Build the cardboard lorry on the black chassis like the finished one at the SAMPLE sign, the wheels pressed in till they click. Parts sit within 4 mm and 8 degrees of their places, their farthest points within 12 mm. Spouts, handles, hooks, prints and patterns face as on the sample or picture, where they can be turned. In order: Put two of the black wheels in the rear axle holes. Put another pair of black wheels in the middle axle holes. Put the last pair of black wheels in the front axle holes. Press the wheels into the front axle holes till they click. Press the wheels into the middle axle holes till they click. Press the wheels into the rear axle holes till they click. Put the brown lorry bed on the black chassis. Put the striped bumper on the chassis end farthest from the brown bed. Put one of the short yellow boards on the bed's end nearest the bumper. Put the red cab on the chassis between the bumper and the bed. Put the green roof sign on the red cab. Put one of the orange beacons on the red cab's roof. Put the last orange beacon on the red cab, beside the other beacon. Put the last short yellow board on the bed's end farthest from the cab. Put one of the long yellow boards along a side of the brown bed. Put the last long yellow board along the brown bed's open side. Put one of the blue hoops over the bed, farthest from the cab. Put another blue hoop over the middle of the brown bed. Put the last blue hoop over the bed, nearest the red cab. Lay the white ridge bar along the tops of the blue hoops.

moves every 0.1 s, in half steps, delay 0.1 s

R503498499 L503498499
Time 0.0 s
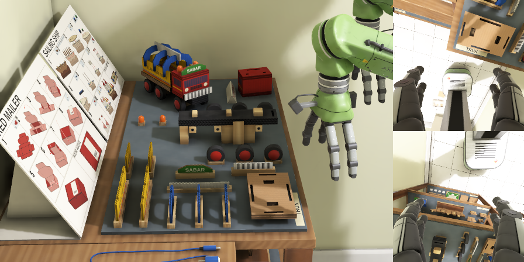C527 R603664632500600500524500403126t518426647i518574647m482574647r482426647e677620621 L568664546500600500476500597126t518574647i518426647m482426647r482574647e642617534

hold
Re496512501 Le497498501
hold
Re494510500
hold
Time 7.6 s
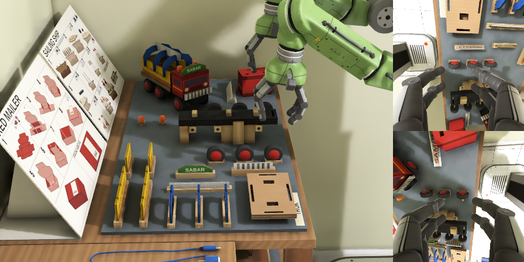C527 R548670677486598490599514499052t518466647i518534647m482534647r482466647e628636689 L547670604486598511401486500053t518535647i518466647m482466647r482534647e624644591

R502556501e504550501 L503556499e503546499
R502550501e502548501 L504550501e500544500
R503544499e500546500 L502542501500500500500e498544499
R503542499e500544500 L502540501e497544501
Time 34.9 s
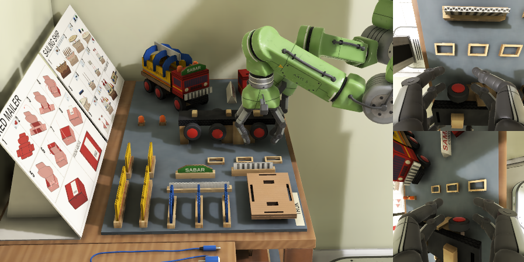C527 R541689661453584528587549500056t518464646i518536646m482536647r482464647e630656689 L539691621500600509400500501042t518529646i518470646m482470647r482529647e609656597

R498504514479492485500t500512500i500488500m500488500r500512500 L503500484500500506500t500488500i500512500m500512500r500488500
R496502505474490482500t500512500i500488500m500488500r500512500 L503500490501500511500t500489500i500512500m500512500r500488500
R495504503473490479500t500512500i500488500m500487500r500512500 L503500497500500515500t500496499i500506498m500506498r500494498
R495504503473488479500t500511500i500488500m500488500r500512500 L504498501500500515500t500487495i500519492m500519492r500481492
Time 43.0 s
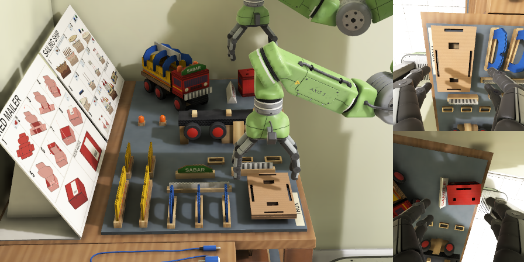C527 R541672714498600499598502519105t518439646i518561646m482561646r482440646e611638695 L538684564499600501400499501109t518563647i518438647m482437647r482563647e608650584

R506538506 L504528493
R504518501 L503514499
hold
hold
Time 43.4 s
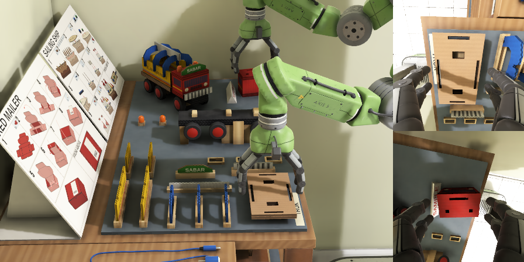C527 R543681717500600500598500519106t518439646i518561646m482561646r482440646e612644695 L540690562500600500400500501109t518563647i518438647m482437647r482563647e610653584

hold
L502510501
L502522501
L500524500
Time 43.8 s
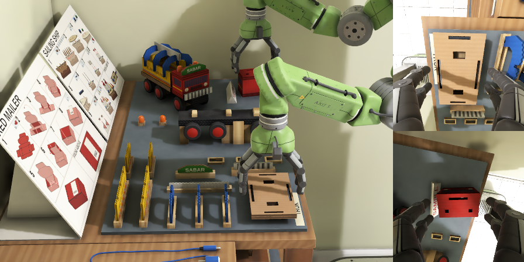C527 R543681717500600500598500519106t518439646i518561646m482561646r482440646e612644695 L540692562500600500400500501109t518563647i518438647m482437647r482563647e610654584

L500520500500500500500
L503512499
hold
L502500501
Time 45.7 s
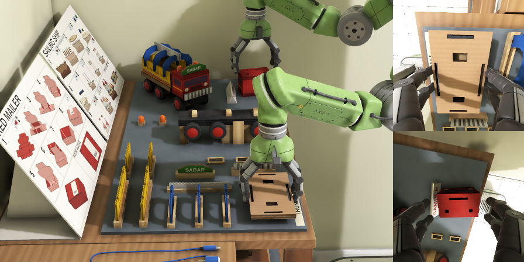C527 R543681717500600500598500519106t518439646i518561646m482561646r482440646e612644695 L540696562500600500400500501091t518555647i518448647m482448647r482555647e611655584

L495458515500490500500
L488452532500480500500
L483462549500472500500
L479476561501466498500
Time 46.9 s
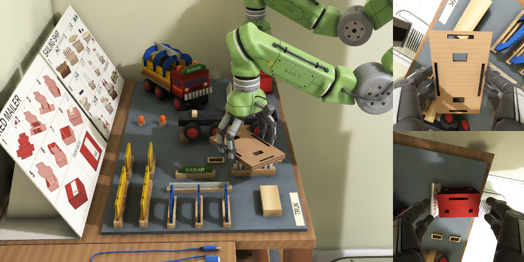C527 R543681717500600500598500519106t518439646i518561646m482561646r482440646e612644695 L527681594501600500420500440091t518555647i518448647m482448647r482555647e598645592

L476484564499464502500
L476486564500464500500
L476486564502462501500
L477484562502462501500
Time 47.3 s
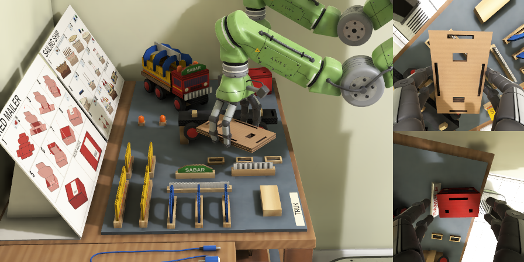C527 R543681717500600500598500519106t518439646i518561646m482561646r482440646e612644695 L522678607501600499437500422091t518555647i518448647m482448647r482555647e593643596

L478484562502464501500
L478484564502464501500
L476484564501464503500
L476484564499464502500
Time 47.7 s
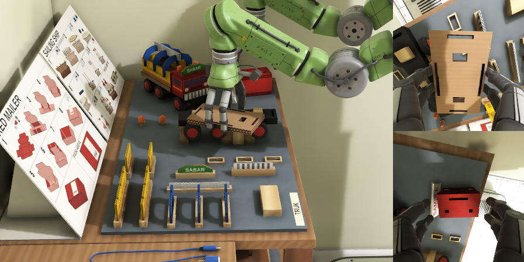C527 R543681717500600500598500519106t518439646i518561646m482561646r482440646e612644695 L516675623501600500464500407091t518555647i518448647m482448647r482555647e584640604

L476486564500462500500
L477488560502464501500
L481502553502468501500
L485516541501474503500
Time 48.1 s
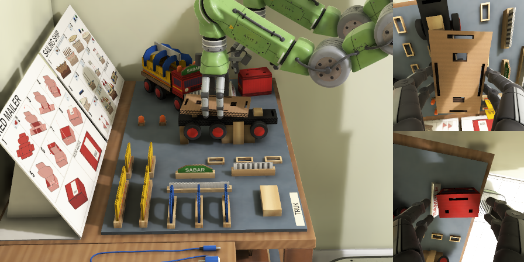C527 R543681717500600500598500519106t518439646i518561646m482561646r482440646e612644695 L510673637501600500490500400091t518555647i518448647m482448647r482555647e577637611

L493524523501486503500
L500526508501494503500
L503516499
L503504497
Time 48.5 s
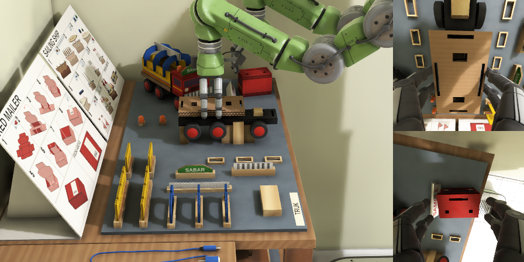C527 R543681717500600500598500519106t518439646i518561646m482561646r482440646e612644695 L509679641500600500500500400091t518555647i518448647m482448647r482555647e577637613

Le501480498
Le501478498
Le500478500
Le500478500
Le500478500
Le500478500
L501498496
hold
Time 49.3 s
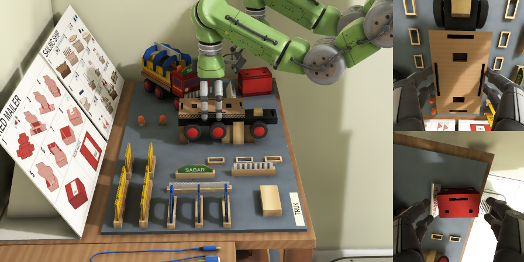C527 R543681717500600500598500519106t518439646i518561646m482561646r482440646e612644695 L509679641500600500500500400091t518555647i518448647m482448647r482555647e578638613

L503498497
Le501478498
Le500478500
Le500478500
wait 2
L502500501499500497500
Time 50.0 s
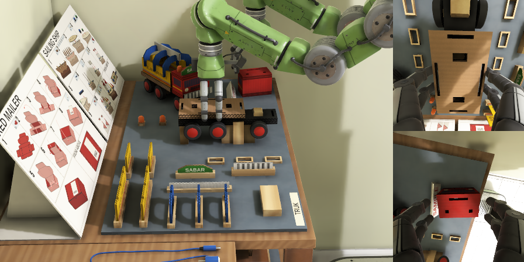C527 R543681717500600500598500519106t518439646i518561646m482561646r482440646e612644695 L509679641500600500500500400091t518555647i518448647m482448647r482555647e578638613

L502502501
L502504501
L503506499
L503506499
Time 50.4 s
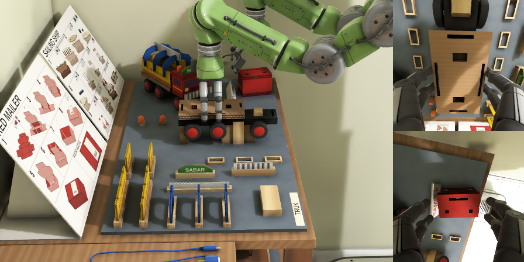C527 R543681717500600500598500519106t518439646i518561646m482561646r482440646e612644695 L509680641501600499500499400091t518555647i518448647m482448647r482555647e577637613

hold
L503502499
hold
hold
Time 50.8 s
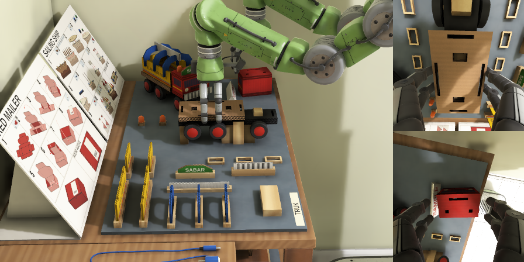C527 R543681717500600500598500519106t518439646i518561646m482561646r482440646e612644695 L509681642501600499500499400091t518555647i518448647m482448647r482555647e577637613

L503498497
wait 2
L503502499
L503508497t500486500r500473500
L503510497
L503512497
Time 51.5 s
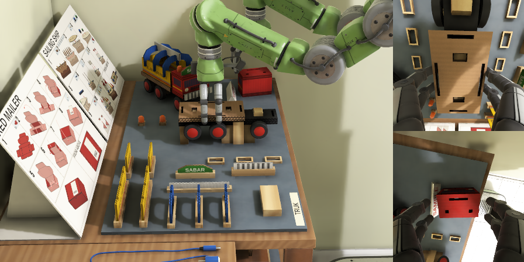C527 R543681717500600500598500519106t518439646i518561646m482561646r482440646e612644695 L509682641501600500500500400091t518554647i518448647m482448647r482554647e578638613

hold
L503504499
hold
hold
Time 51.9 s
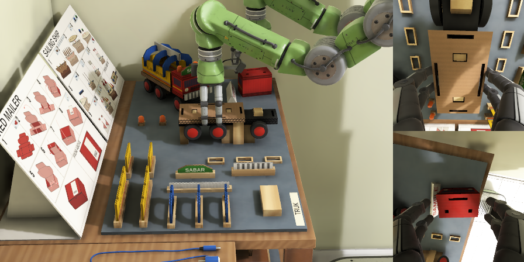C527 R543681717500600500598500519106t518439646i518561646m482561646r482440646e612644695 L509683641501600499500499400091t518554647i518448647m482448647r482554647e578638613

L503502499t500493501i500511501m500511501r500486501
L503498499t500501500i500500501m500500501r500500501
Li500499500m500499500r500501500
Lt500501500i500499500m500499500r500501500
Lt500502500i500498500m500498500r500502500
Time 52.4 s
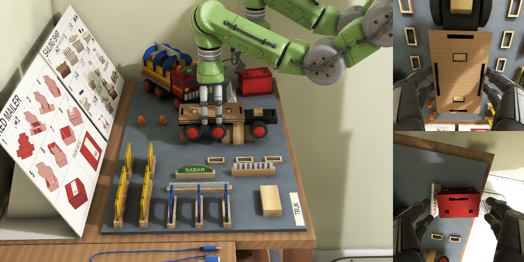C527 R543681717500600500598500519106t518439646i518561646m482561646r482440646e612644695 L509683641501600499500499400096t518557647i518445647m482446647r482557647e578638613

Lt500503500i500498500m500498500r500502500
Lt500507500i500492500m500492500r500508500
Lr500506500
Lt500503499i500494499r500503499
L503496497
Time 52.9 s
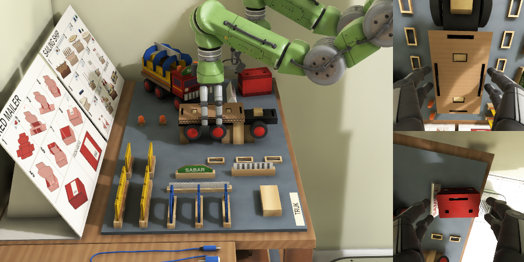C527 R543681717500600500598500519106t518439646i518561646m482561646r482440646e612644695 L509683641501600499500499400109t518563647i518438647m482438647r482563647e578638613

L503486497m500499499
L503472497t500493500i500502500m500501499r500498500
L505456489t500488500i500508500m500507499r500493500
L513448477t500488500i500512500m500512500r500488500
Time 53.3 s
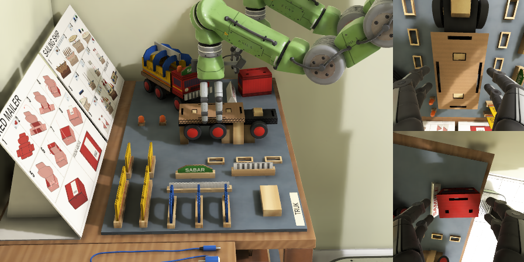C527 R543681717500600500598500519106t518439646i518561646m482561646r482440646e612644695 L509679641501600499500499400105t518559646i518438647m482439647r482562647e577637613

L524462455t500492500i500512500m500512500r500488500
L535484434t500496500i500512500m500513500r500488500
L543502417t500497500i500512500m500512500r500488500
L549512409t500496500i500512500m500512500r500488500
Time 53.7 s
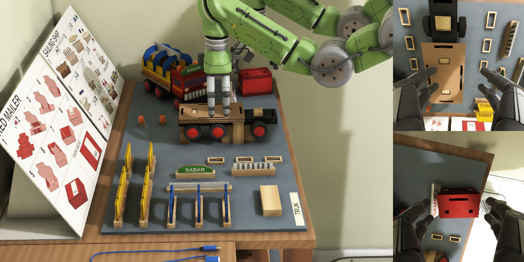C527 R543681717500600500598500519106t518439646i518561646m482561646r482440646e612644695 L515673628500600500500500400078t518548646i518455647m482456646r482545647e584638606

L549518409500502500500t500494500i500512500m500512500r500488500
L548518408t500492500i500512500m500512500r500488500
L547520410t500491500i500512500m500512500r500488500
L546524412t500489500i500512500m500512500r500488500
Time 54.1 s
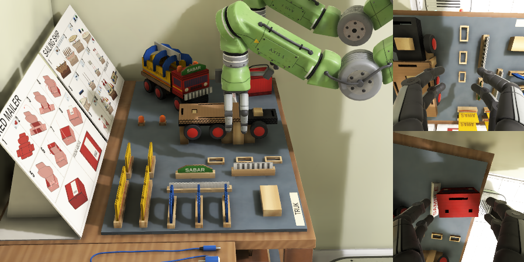C527 R543681717500600500598500519106t518439646i518561646m482561646r482440646e612644695 L526677608500600501499501400055t518540646i518469647m482470647r482531647e597642596

L541536423t500488500i500512500m500512500r500488500
L532550439t500488500i500510500m500510500r500490500
L521560458t500488500i500505500m500505500r500495500
L512562476t500489500i500504500m500503500r500496500
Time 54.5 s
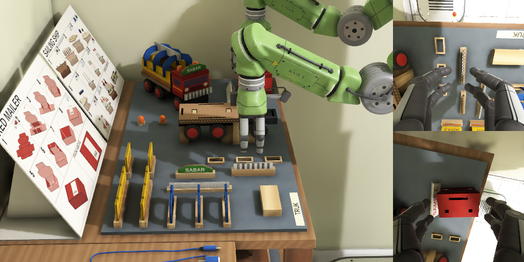C527 R543681717500600500598500519106t518439646i518561646m482561646r482440646e612644695 L532687595500600500499500400028t518525646i518481647m482482647r482519647e605649592

L507552492t500497499i500507498m500507498r500493498
L503534499t500499500i500501500m500501500r500498500
L502516501t500499500i500502500m500502500r500498500
Lt500492498i500508497m500508497r500492497
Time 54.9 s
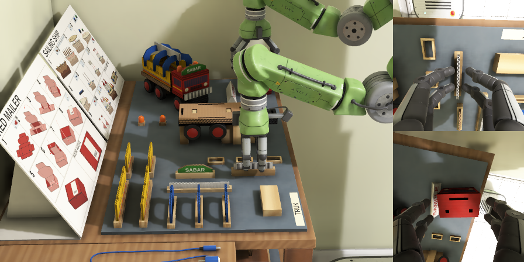C527 R543681717500600500598500519106t518439646i518561646m482561646r482440646e612644695 L533695594501600500499500400020t518520646i518484646m482485646r482515646e607653591

L503498499t500499500i500499500m500498500r500502500
Lt500499501i500497501m500497501r500503501
hold
hold
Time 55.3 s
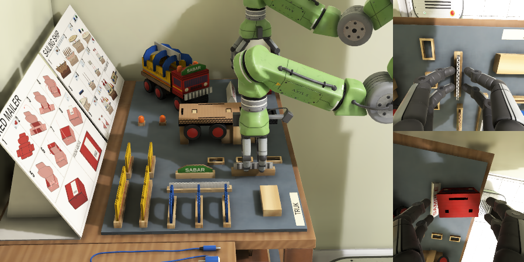C527 R543681717500600500598500519106t518439646i518561646m482561646r482440646e612644695 L533695594500600500499500400017t518517647i518484646m482484646r482516647e607653591

Lt500498500i500502500m500502500r500498500
Lt500495500i500505500m500505500r500495500
Lt500495500
Lt500495500i500505500m500505500r500495500
Lt500495500i500505500m500505500r500495500
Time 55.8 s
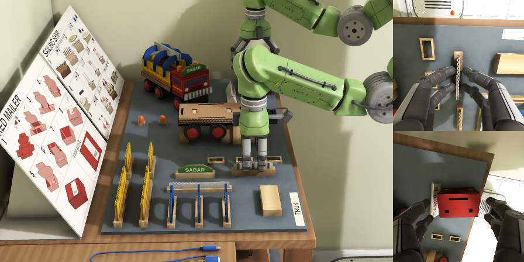C527 R543681717500600500598500519106t518439646i518561646m482561646r482440646e612644695 L533695594500600500499500400008t518512647i518488647m482488646r482512647e607653591

Lt500495500i500505500m500505500r500495500
Lt500495500i500505500m500505500r500495500
Lt500497498i500505498m500505498r500495498
Lt500491495i500514493m500513493r500487493
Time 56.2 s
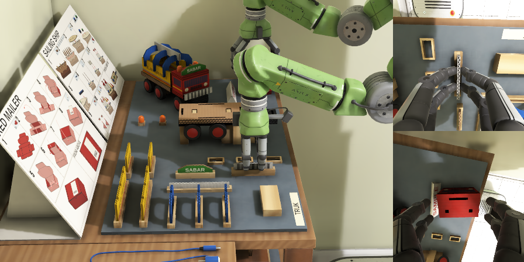C527 R543681717500600500598500519106t518439646i518561646m482561646r482440646e612644695 L533695594500600500499500400002t518508648i518491648m482491647r482509648e607653591

Lt500486492i500522488m500521488r500479488
Lt500484492i500522488m500522488r500478488
Lt500485492i500522488
hold
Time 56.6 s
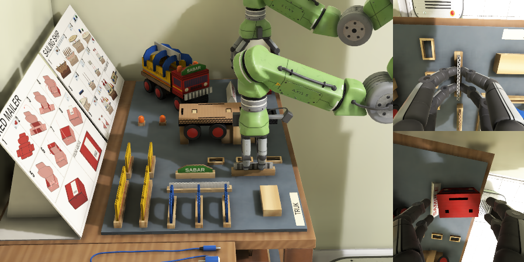C527 R543681717500600500598500519106t518439646i518561646m482561646r482440646e612644695 L533695594500600500499500400000t518507646i518492646m482492646r482508646e607653591

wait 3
L502500501
hold
hold
L500484500
L502470501
L505454506500506500500
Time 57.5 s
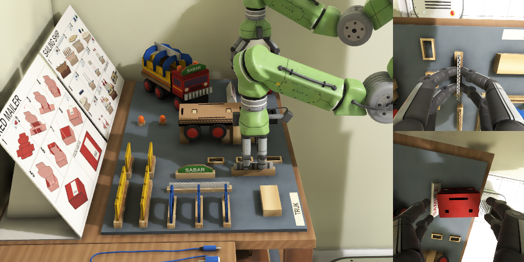C527 R543681717500600500598500519106t518439646i518561646m482561646r482440646e612644695 L533693594500600500499500400000t518507646i518492646m482492646r482508646e607652591

L507446513503514499500
L509452524503524497500
L513466533504532495500
L513478538504536495500
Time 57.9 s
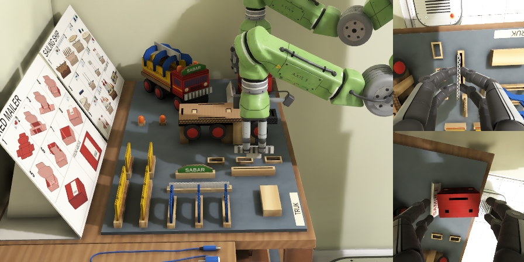C527 R543681717500600500598500519106t518439646i518561646m482561646r482440646e612644695 L534683598502600501486501401000t518507646i518492646m482492646r482508646e606646593

L511484537503536497500
L513488538505536497500
L513488538506536495500
L513488538504536495500
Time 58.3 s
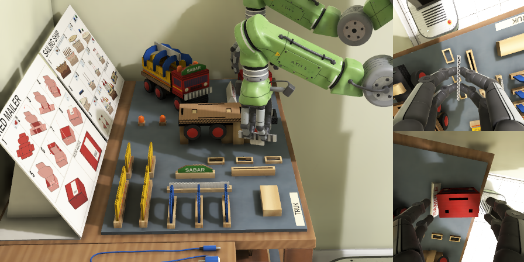C527 R543681717500600500598500519106t518439646i518561646m482561646r482440646e612644695 L537680606505600503460505409000t518507646i518492646m482492646r482508646e606642594

L513486538503536497500
L513486538506536495500
L513486538506536495500
L513488538506536495500
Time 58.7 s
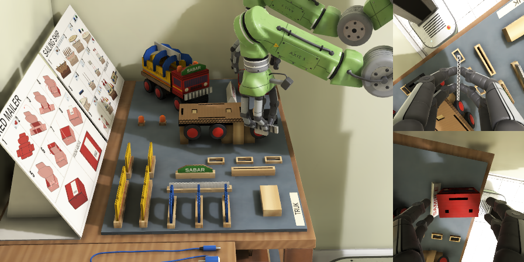C527 R543681717500600500598500519106t518439646i518561646m482561646r482440646e612644695 L539677614509600504439508421000t518507646i518492646m482492646r482508646e606638596

L511488537505536497500
L511488537505536497500
L514486536505536497500
L513486538506536495500
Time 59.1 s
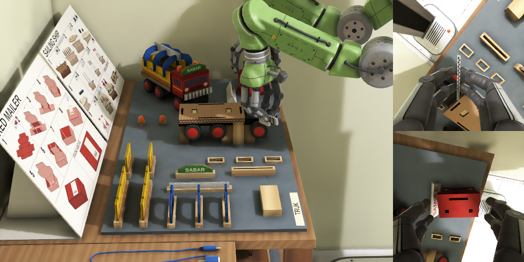C527 R543681717500600500598500519106t518439646i518561646m482561646r482440646e612644695 L542675623513599504419513443000t518507646i518492646m482492646r482508646e605632599

L513488538504536495500
L513488538503536497500
L513486538505536497500
L513486538505536497500
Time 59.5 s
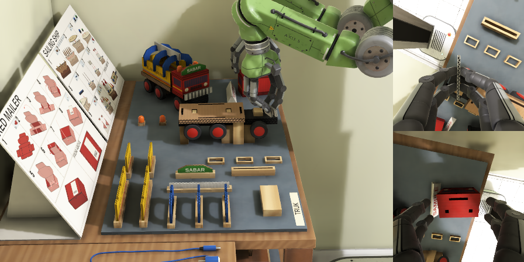C527 R543681717500600500598500519106t518439646i518561646m482561646r482440646e612644695 L545672631517598503407517468000t518507646i518492646m482492646r482508646e603627602

L512492535505536497500
L513504533505534497500
L511516531503528497500
L507524519503518497500
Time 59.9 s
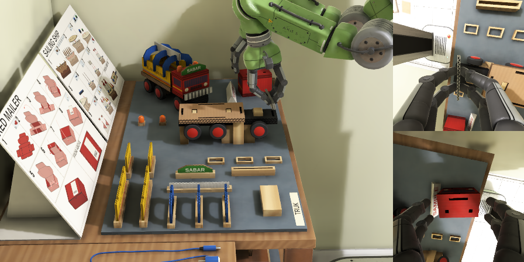C527 R543681717500600500598500519106t518439646i518561646m482561646r482440646e612644695 L547672639520598501402520494000t518507646i518492646m482492646r482508646e602625605

L504528508503508499500
L503518499500502500500
hold
R503498499
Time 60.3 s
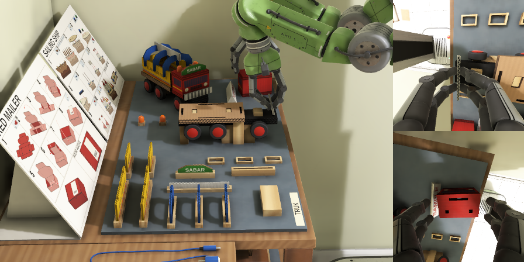C527 R543681717500600500598500519106t518439646i518561646m482561646r482440646e612644695 L547677641521598500402521500000t518507646i518492646m482492646r482508646e602628606

Le508458496
Le508456496
Le508456496
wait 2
L503500499501500498500
L503504499501502496500
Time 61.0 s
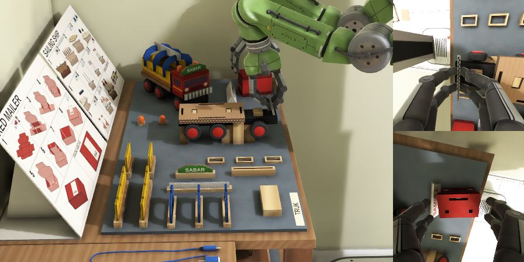C527 R543681717500600500598500519106t518439646i518561646m482561646r482440646e612644695 L548677641522598500402522500000t518507646i518492646m482492646r482508646e602628606

hold
L501502498e498496499
L498502499e500494500
Le498494499
